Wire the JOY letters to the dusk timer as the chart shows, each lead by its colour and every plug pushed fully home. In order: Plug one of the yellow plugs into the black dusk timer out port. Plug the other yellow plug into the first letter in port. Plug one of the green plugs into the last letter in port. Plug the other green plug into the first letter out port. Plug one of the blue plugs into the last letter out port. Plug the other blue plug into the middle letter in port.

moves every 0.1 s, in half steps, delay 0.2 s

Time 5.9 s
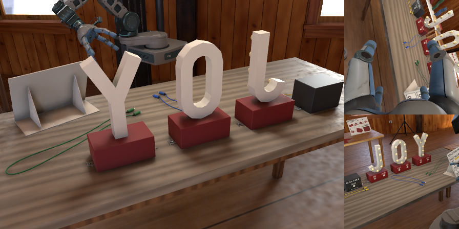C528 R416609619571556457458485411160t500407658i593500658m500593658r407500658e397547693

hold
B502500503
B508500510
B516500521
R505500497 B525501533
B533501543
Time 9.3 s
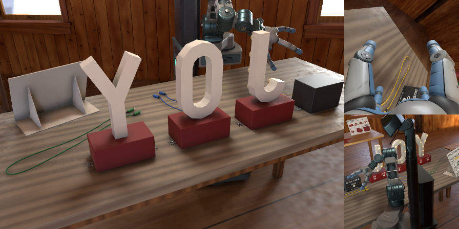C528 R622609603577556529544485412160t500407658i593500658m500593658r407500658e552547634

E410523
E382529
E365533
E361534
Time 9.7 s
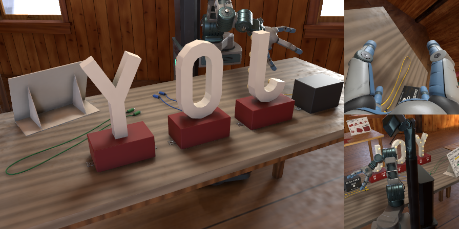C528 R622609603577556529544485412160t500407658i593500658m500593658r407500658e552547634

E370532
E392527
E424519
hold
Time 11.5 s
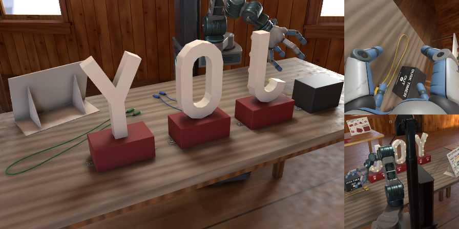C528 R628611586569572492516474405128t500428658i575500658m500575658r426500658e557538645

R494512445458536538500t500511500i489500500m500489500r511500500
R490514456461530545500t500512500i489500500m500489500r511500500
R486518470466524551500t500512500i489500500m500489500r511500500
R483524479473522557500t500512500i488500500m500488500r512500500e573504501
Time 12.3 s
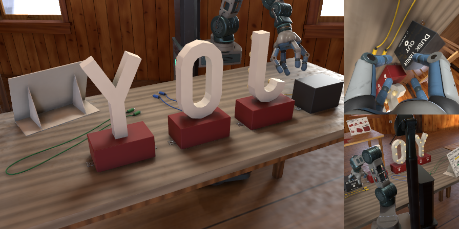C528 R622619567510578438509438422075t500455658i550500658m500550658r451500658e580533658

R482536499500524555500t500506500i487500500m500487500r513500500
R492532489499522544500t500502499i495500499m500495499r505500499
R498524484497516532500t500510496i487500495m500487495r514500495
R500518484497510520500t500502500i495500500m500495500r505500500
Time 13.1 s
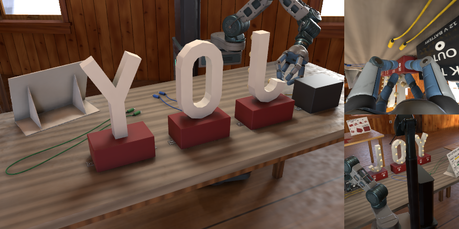C528 R616630565450564442524446419026t500477655i522500655m500522655r478500655e618550646

Ri513500506m500513506
Rr494500503
hold
hold
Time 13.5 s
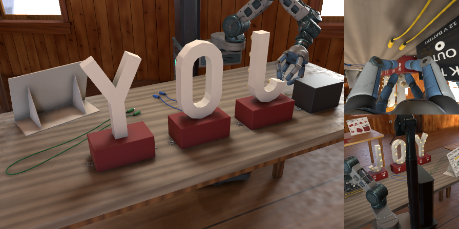C528 R616630565450564442524446420033t500474657i525500657m500526657r474500656e619550646

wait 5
R499512496496504501500
R496526489494506501500
R496532487491506503500
R494530489493506503500
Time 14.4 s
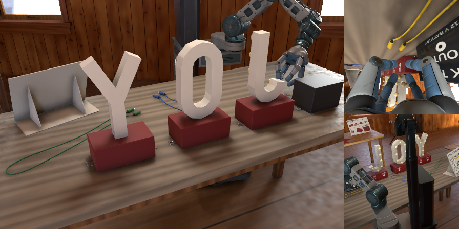C528 R616631564449563441523445420034t500473657i527500657m500527657r473500658e620551646

R495530493494504501500
R497530493496502501500
R498530498498502500500
R500528498498502500500
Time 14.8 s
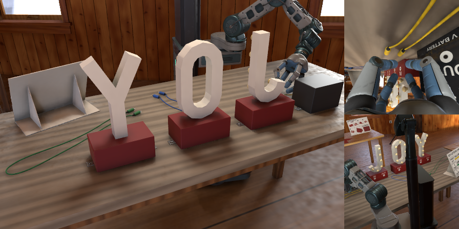C528 R615637562446560441521441422034t500473657i527500657m500527657r473500658e624556642

R500524500
R500520500
R500518500
R498516500t500497501
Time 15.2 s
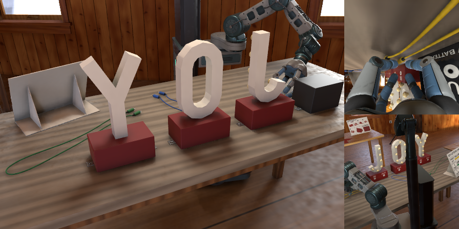C528 R614643561445559440520440422033t500475657i527500657m500527657r473500658e626561641

R496514499t500494502
Rt500492503
R494508499t500492503
Rt500493503
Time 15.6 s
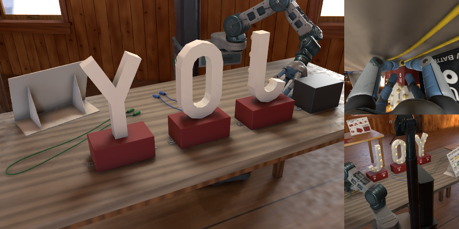C528 R615645561445559441520441422032t500476656i526500657m500527657r473500658e627562640

hold
Rt500492503
R496506499
Rt500506502i491500501m500491501r510500500
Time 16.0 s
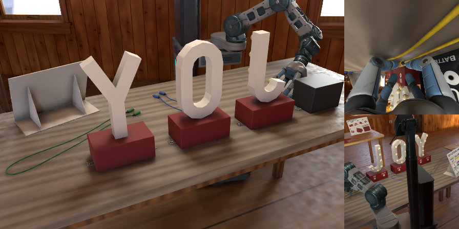C528 R615645561445559441520440422032t500475657i526500657m500527657r473500658e627562640

Rt500510501i489500501m500489501r512500500
R496506497t500511500i488500500m500488500r513500500
Rt500511495i484500493m500485493r515500493
Rt500511495i486500494m500490495r510500495
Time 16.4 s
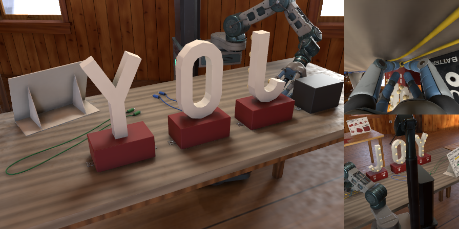C528 R614646561445559441520441422019t500481659i521500659m500519658r482500658e627562640

Rm500494497r506500497
Ri486500494m500495498r505500498
Rt500508497i484500493m500494498
Rt500508496i483500492m500493496r507500496
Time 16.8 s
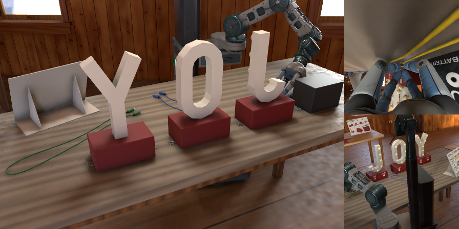C528 R614646561445559441520440422006t500486657i520500659m500511655r489500655e627562640

Rt500509496i482500492m500492496r508500496
R500504500i481500491m500491495r509500495
R500506500t500510495i479500490m500490494r510500494
R500508500t500511495i478500489m500489494r511500494
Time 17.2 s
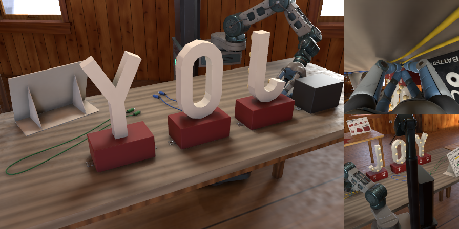C528 R614646561445559440520440422005t500486657i520500659m500510655r490500655e627562640

Rt500512494i477500488m500488493r512500493
Rt500512493i476500487m500487492r513500492
Rt500513493i475500487m500486492r514500492
Ri474500486m500485491r515500491
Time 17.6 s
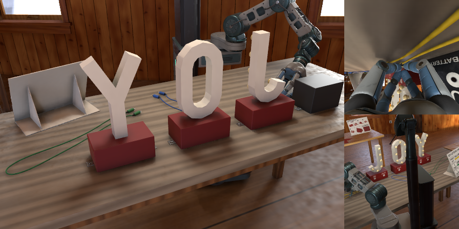C528 R614646561445559440520440423004t500487657i519500659m500510655r490500655e627562640

Rt500514492i473500485m500484490r516500490
Rt500515491i472500484m500483489r517500489
Rt500516491i471500483m500482489r518500489
Ri470500482m500481488r519500488
R502504500t500517490i469500481m500480487r520500487
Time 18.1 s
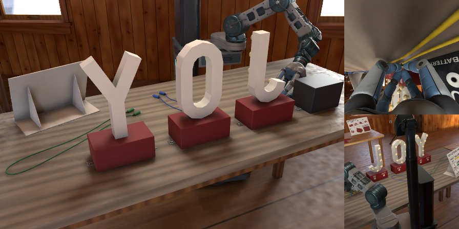C528 R614646561445559440520440423003t500487657i519500659m500509654r491500654e627562640

R500502500t500518489i468500480m500479486r521500486
Rt500519489i467500479m500479485r522500485
Rt500519488i466500478m500478484r523500484
Rt500520488i465500478m500477484
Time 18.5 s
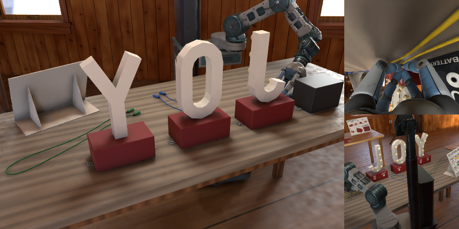C528 R614646561445559440520440422003t500487657i519500659m500509654r491500654e627562640

Rt500521487i464500477m500476483r525500482
Ri463500476m500475482
Rt500522486i463500475m500474481r526500481
Rt500523485i462500473m500473480r527500479
R502496500
R500488500t500524484i460500472m500472478r529500478
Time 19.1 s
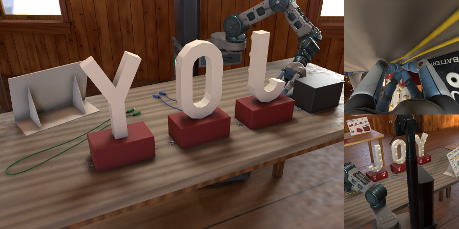C528 R614646561445559440520440422003t500487657i519500658m500509654r491500654e627562640

R500476502t500525484i459500471m500471477r530500477
R497466508500500498500t500525483i459500470m500470476r531500476
R495446518505498495500t500526482i458500469m500469475r531500475
R492424527510496489500t500527482i457500468m500468474r532500474e442432534
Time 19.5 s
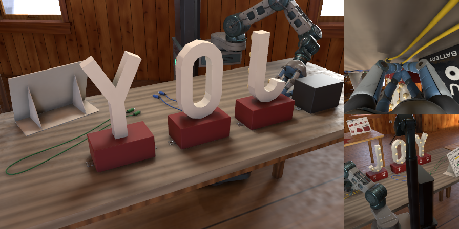C528 R614643561445559440520440422002t500487657i518500658m500508654r492500654e626561640

R495424532514482488500t500527481i456500466m500468473r533500473e420422545
R505444533520462491500t500528480i456500465m500467472r534500472e405424550
R518468527521446495500i455500464m500466471r534500471
R526486516516436500500t500529479i454500463m500466470r535500470
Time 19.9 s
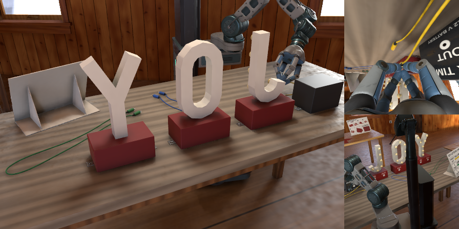C528 R613630566453565441522444420002t500487657i518500658m500508654r492500654e615548647

R531498509508432503500
R533504509504430503500
R535504509498430502500
R537502510492432497500
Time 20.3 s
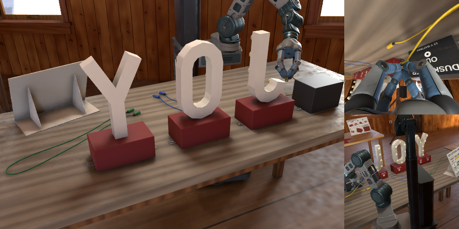C528 R620627570484572433559452435002t500487657i518500658m500508654r492500654e598537655

R537498510487438494500
R531492509483448493500
R525490506481460493500
R520488503483472491500
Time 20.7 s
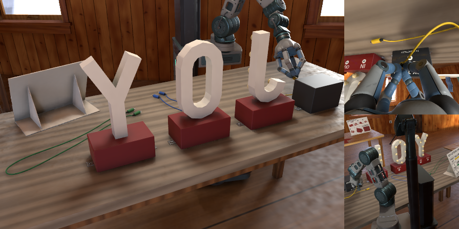C528 R627627572514568428579449467002t500487657i518500658m500508654r492500654e585534658

R512492500491484495500
R504496501496494497500
R502500500
hold
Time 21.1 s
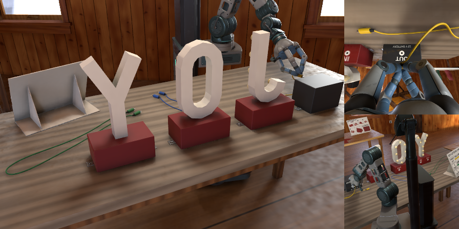C528 R632624572533559426582443491002t500487657i518500658m500508654r492500654e580534658

hold
R501514496502502500500
R503530492504504503500
R506542487506506503500
R508544485508506503500
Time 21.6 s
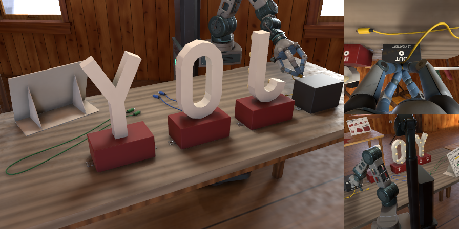C528 R632625572533559426582443490002t500487657i518500658m500508654r492500654e580534658

R506540485508506503500
R506534485506506503500
R506522485
R504512486
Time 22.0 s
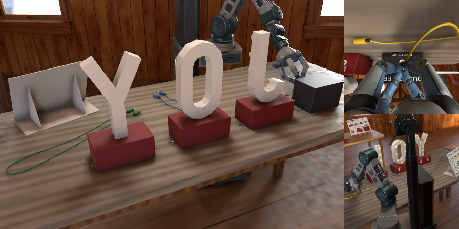C528 R633633570529563428582445485002t500487657i518500658m500508654r492500654e587538652

R503506494
hold
hold
hold
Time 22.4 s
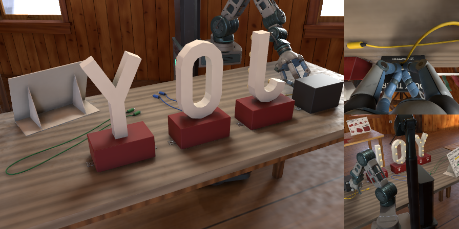C528 R634638567526564428582446482002t500487657i518500658m500508654r492500654e591540649

R500498498
hold
R501500496
R503500496
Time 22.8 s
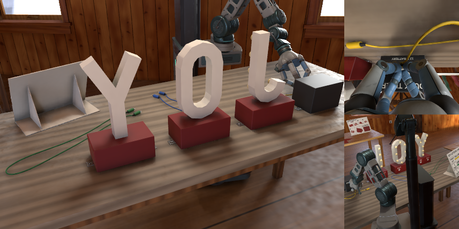C528 R634638567526564428582446482002t500487657i518500658m500508654r492500654e591540649

R503498494
R503498494
R505500495
R505500493
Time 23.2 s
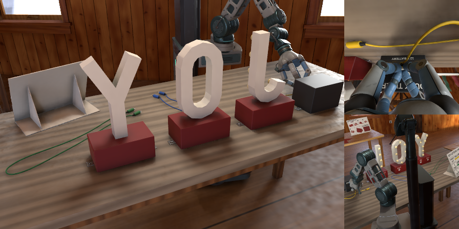C528 R635638566526565428583447482002t500487657i518500658m500508654r492500654e591540649

hold
R505498491
R505498491
R505498491
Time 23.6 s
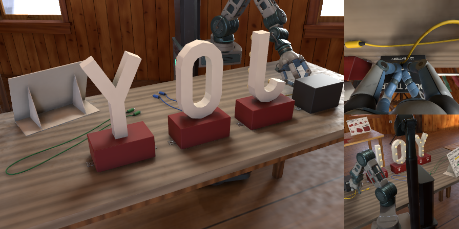C528 R635638566526565429583447482002t500487657i518500658m500508654r492500654e591540648

R506498489
R508498487
R508498487
R508498485
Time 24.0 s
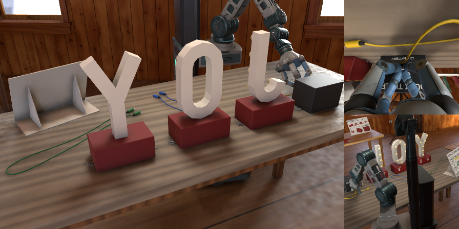C528 R635638565526565429583447482002t500487657i518500658m500508654r492500654e591540648

R509498483
R511498483
R508498485
R509498483
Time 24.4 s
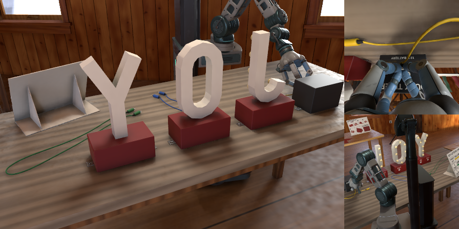C528 R635638564526565429583447482002t500487657i517500658m500508654r492500654e591541648

R511498481
R511496477
R511498477
R512498475
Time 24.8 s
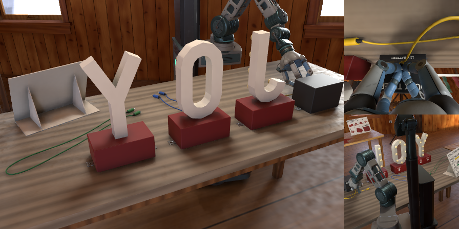C528 R636638564526566429583447481003t500486657i515500657m500508654r492500654e591541647

hold
hold
R509498483
R505500491
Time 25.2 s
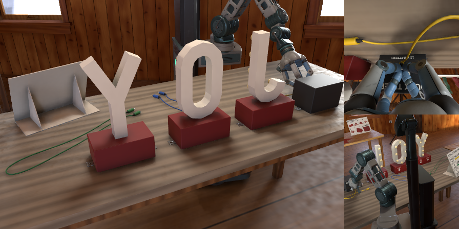C528 R636638564526567430583448481003t500486657i515500657m500508654r492500654e591541647

R501500496
R500500500
R498500502
R500498500
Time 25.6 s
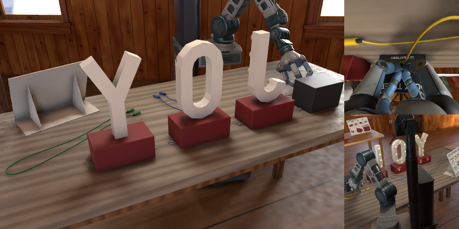C528 R636638564526565429583447482003t500486657i515500657m500508654r492500654e591540647

R503498494t500526483i462500472m500470477r530500476
R503498490500500500500t500523485i466500476m500474480r526500480
Rt500517490i474500483m500482487r519500487
R503496490t500504497i490500495m500498498r502500498
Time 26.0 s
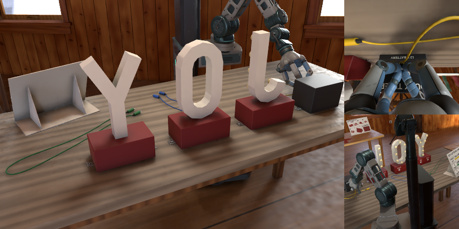C528 R636638564526565429583447482003t500486657i515500657m500508654r492500654e591541647

Rt500495500i503500500m500510503r490500503
R503498490t500494501i505500501m500510503r489500503
Rt500494501i506500501m500510503
Rt500495501m500511504r490500503
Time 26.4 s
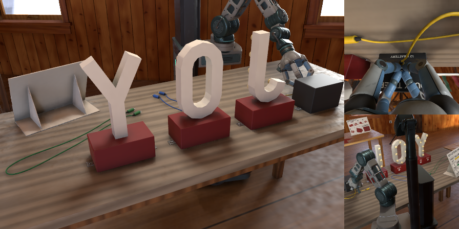C528 R636637563526565429583447482007t500485656i516500657m500511654r489500655e591540647

R501500496i504500501m500512505r490500504
R500500498t500499500m500513505r489500504
R500500498t500501500m500514505r488500505
R500498498t500502500m500514506r489500505
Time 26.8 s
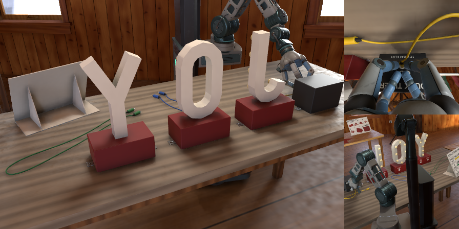C528 R636637564526565429583447482017t500478658i521500658m500514654r485500655e591540647

R500496500i499500500m500514506r489500505
R497494504i499500499m500511504r491500503e489500506
R497490510t500498499i500500499m500508502r494500501
R491486517t500495500i503500500m500507501r495500500
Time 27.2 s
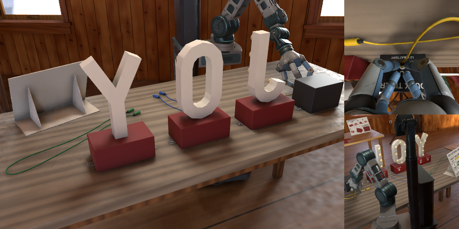C528 R635637565526565429583447482019t500480658i522500658m500518657r481500657e591540648

R490476525t500494500i505500500m500504499r497500499
R488464528t500495500i505500500m500502499
R488456528
R488454525t500499500
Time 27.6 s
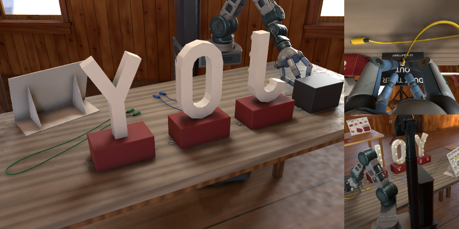C528 R634633569527565428582446482032t500475657i525500657m500526658r474500658e587538652

R493458521
R494468515
R497484508
hold
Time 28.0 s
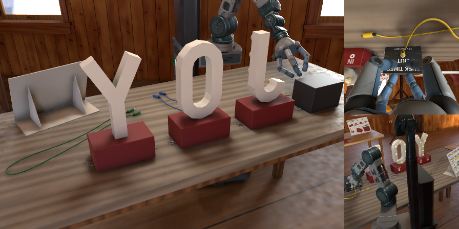C528 R631625573527564428582446482035t500473657i527500657m500527657r473500658e581534659

hold
R494504497504510503500
R487512494509520507500
R481518489511530510500
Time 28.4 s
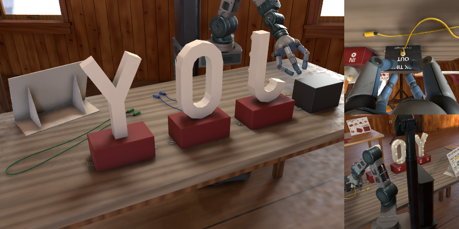C528 R631623574527565429582446482035t500473657i527500657m500527657r473500658e579533661

R478518487510540512500
R472518486508550511500
R470516487506558511500
R468514487503562509500
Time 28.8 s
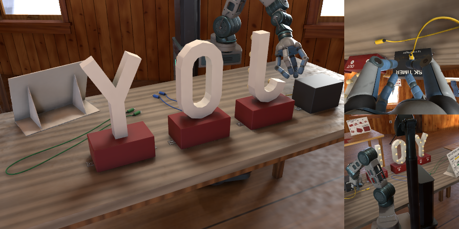C528 R626626572504571430578454458035t500473657i527500657m500527657r473500658e587534659

R469512489501562504500
R473512492500562500500
R473510492498562498500
R475510494497560493500e544538464
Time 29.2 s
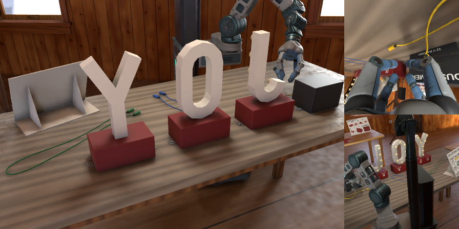C528 R618629570472573438555459427035t500473657i527500657m500527657r473500658e603539653

R474510496498558490500
R474508498500552488500
R482508499502544488500
R488506500501532490500
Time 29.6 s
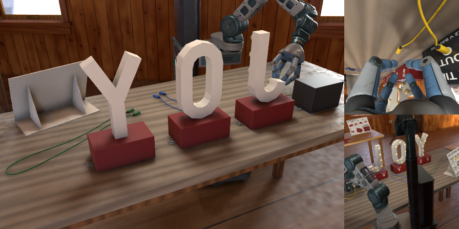C528 R613631569454574452521456413035t500473657i527500657m500527657r473500658e612546646

R490504500499522492500
R496500501499512496500
R498500500
hold
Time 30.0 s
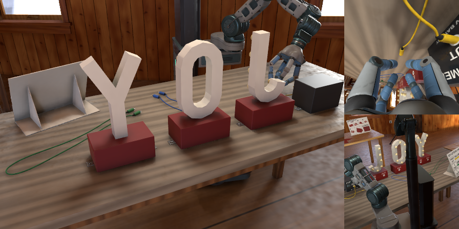C528 R610633569449579465495456410035t500473657i527500657m500527657r473500658e614550642

hold
hold
hold
R498510498500502502500
R497518495497502506500
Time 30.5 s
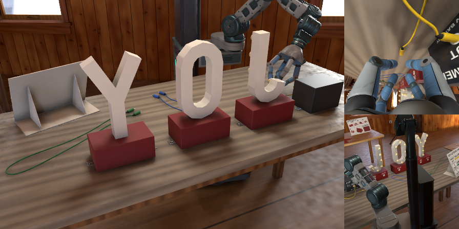C528 R610633569449579465493456410035t500473657i527500657m500527657r473500658e614550642

R497524495495502507500
R497524495497502506500
R494524497497502504500
R496524497
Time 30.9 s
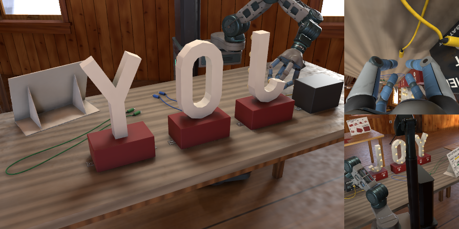C528 R609637568446576465494454411035t500473657i527500657m500527657r473500658e617553640

R498522500498500502500
R500522500
R500522498
R500520500
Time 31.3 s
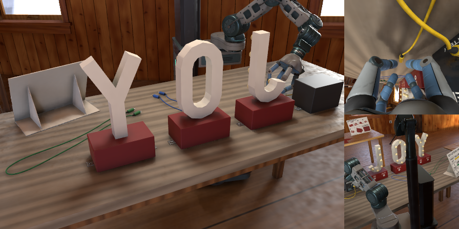C528 R608641568444575464494453412035t500473657i527500657m500527657r473500658e619555639

R500516500
R500512500
R500508500500500500500
hold
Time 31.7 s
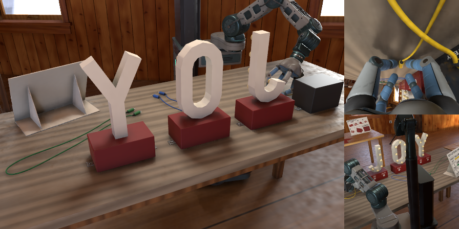C528 R608645568444574464494453412035t500473657i527500657m500527657r473500658e620557638

Rt500498501
Ri502500501
Rt500502501i498500501m500495500r505500500
Rt500503501i497500501
Rt500503501i497500501m500495500r505500500
Rt500504501i497500501m500495500r505500500
